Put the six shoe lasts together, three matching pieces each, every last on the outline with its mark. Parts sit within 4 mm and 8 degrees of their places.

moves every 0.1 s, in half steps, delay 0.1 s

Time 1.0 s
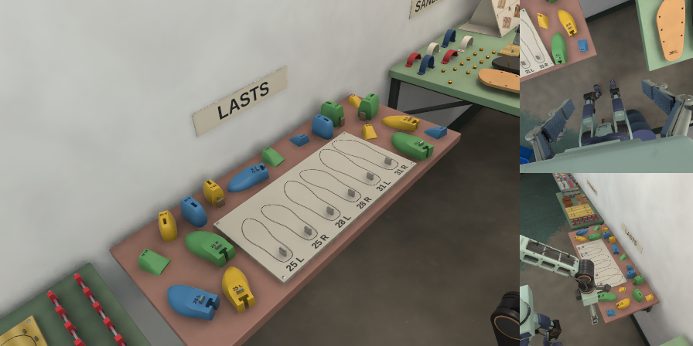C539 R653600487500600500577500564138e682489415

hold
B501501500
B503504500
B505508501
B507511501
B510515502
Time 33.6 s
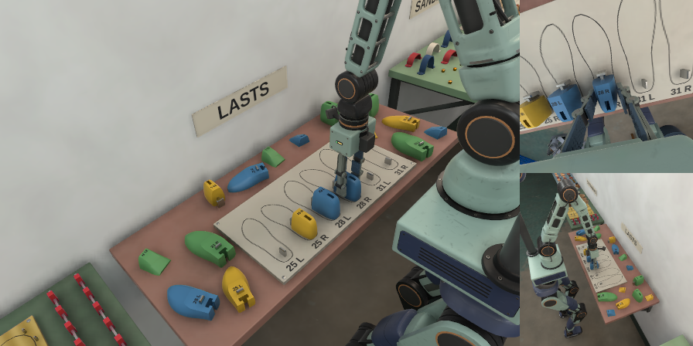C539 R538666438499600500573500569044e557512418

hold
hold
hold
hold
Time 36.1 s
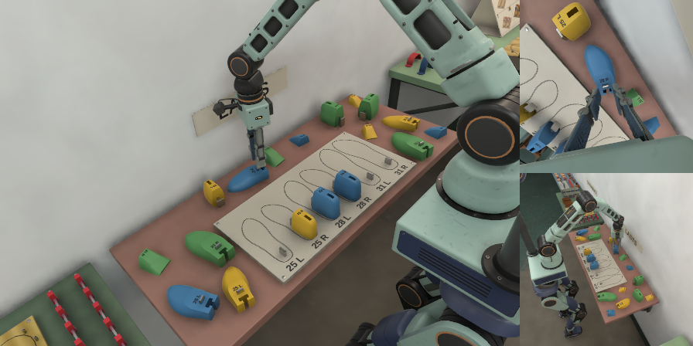C539 R480660464500600500462500593028e539532434

hold
hold
R500510500
R500518500502500499500
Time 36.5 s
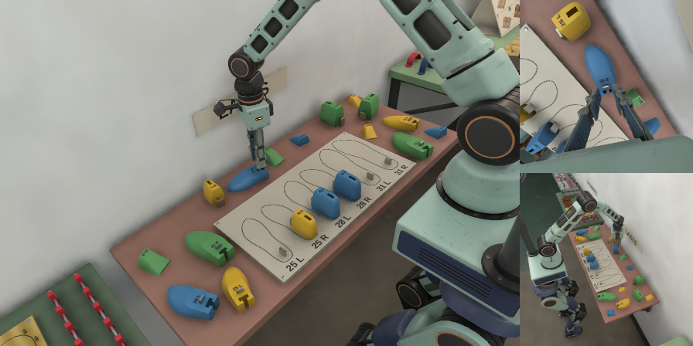C539 R480661464499600500463499593028e539533434

R499522498
R499518498
R502512499
hold
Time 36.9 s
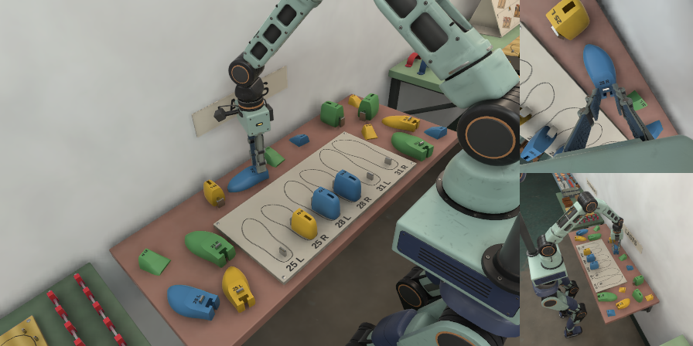C539 R480665464500600501463499593028e537534435

hold
R500500500500500500472
hold
hold
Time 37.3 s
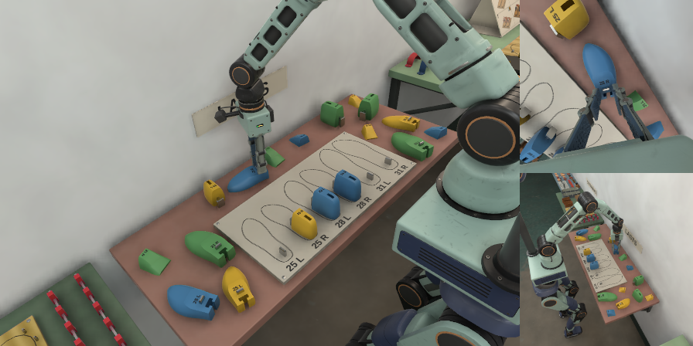C539 R480665464500600501463499593025e537534435

hold
hold
hold
hold
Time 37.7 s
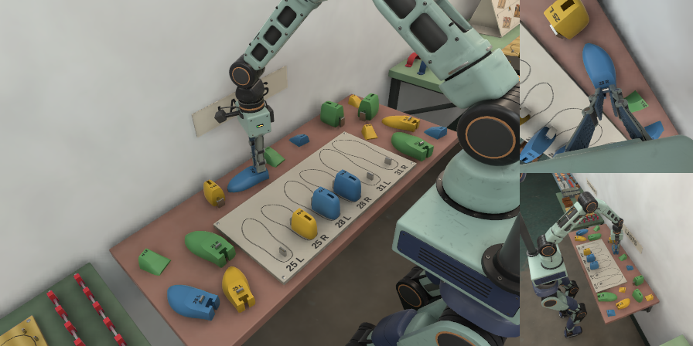C539 R480665464500600501463499593015e537534435

hold
R502492499
R506484498500502500500
R521474493500506500500
R538468487500512500500
R557466481498532501500
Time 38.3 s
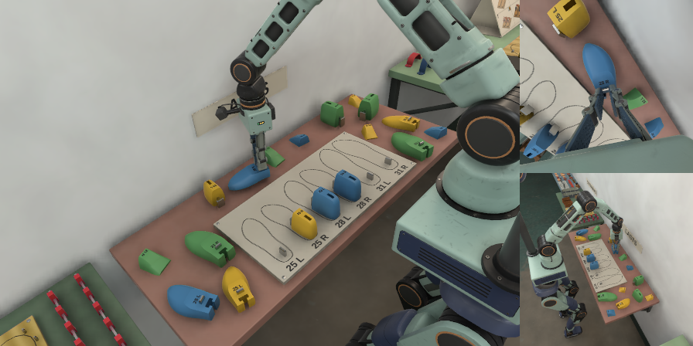C539 R484661463500600501466499594015e541529432

R570468477498552501500
R576474475497562499500
R578478474497568499500
R580480473499570498500
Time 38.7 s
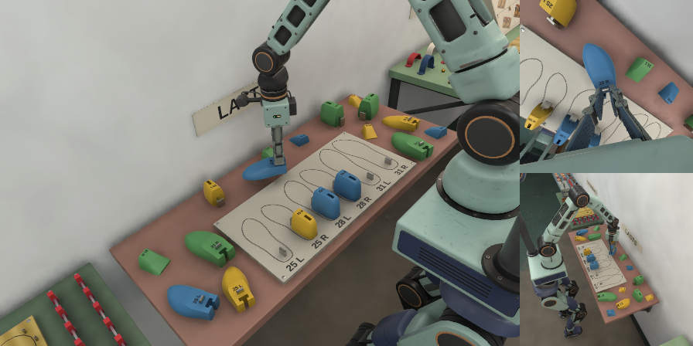C539 R497655459499600501498499600015e547521426

R577482472499568498500
R575484473499568498500
R574488475498564501500
R565492478498550501500
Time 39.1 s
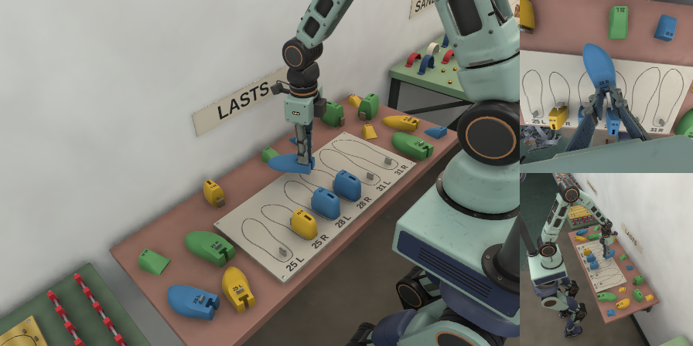C539 R514652453500600501550499587015e555512417

R553496482499534498500
R540500487499520498500
R527504491500508500500
R516506497500502500500
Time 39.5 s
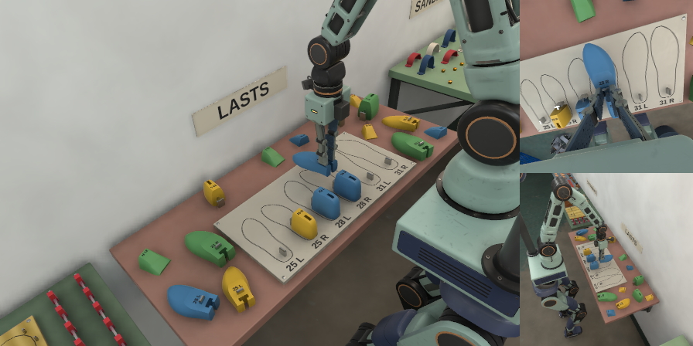C539 R527651449499600500573500569015e561508412

R508508497
R502504499
hold
hold
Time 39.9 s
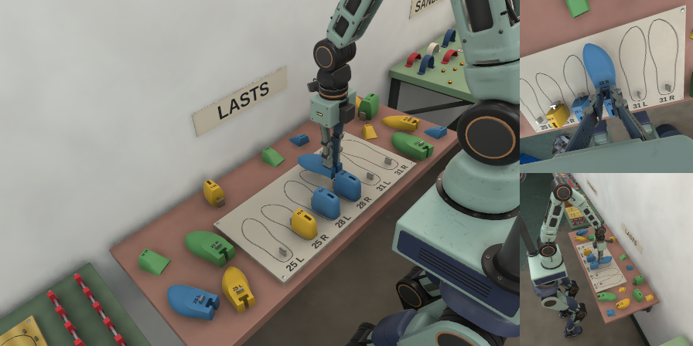C539 R528652448500600500573500568015e561509412

R505504496502498499500
R509510491
R508514491500498500500
R501514497
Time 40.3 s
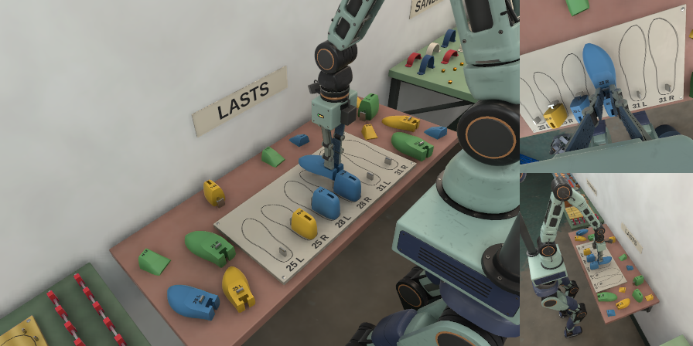C539 R530654447500600501572499569015e560509412

R498516501
R500518500
R502520499
R502524499
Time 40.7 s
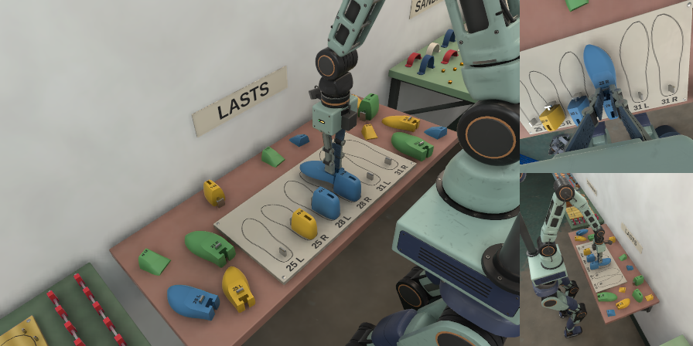C539 R530657447500600501572499569015e558510414

R502528499
R502528499
R502528499
R502526499
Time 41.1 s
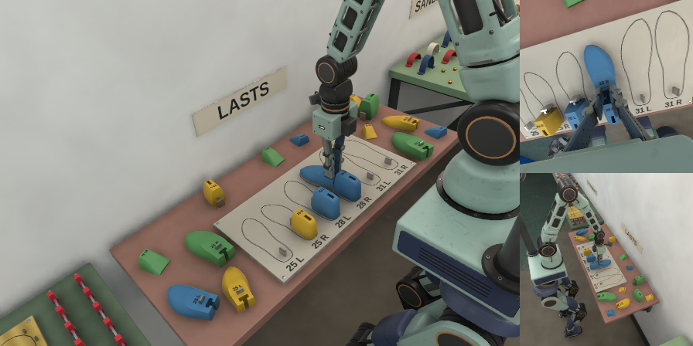C539 R530661447500600501572500569015e555513418

R502520499
hold
hold
R500508500
R500502500499500498511
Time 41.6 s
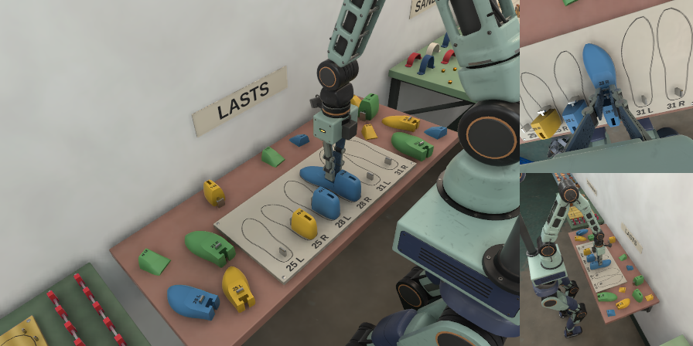C539 R530662447500600501572499569015e555513418

R500500500
hold
hold
hold
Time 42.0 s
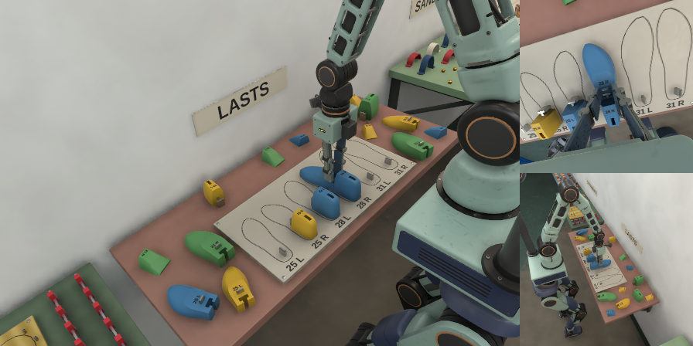C539 R530662447500600501572499569026e555513418

hold
R501486504
R505472509500498500500
R514458529500496500500
R526454552500490500536
